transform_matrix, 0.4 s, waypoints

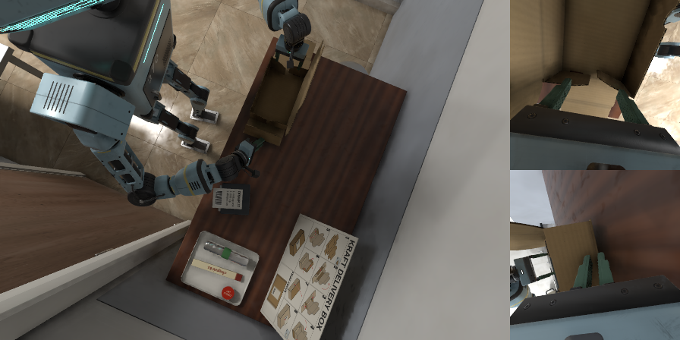R 471 -129 46, 41 71 -57, -6 -60 -79, 12. L 491 209 88, 1 -4 -100, -99 11 -1, 84. Base. Camera 504 -337 1127, -2 9 -100, 96 28 0
right matrix: 0.910 -0.056 0.410 0.471 -0.358 -0.604 0.712 -0.129 0.207 -0.795 -0.570 0.046; gripper: 0.012
left matrix: -0.109 -0.994 0.005 0.491 -0.993 0.109 -0.041 0.209 0.040 -0.010 -0.999 0.088; gripper: 0.084
base: 0.000 0.000 0.000

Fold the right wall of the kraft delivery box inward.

right matrix: 0.913 -0.057 0.404 0.475 -0.346 -0.633 0.693 -0.089 0.216 -0.772 -0.598 0.097; gripper: 0.013
left matrix: -0.108 -0.994 -0.002 0.490 -0.993 0.108 -0.041 0.209 0.041 -0.003 -0.999 0.074; gripper: 0.085
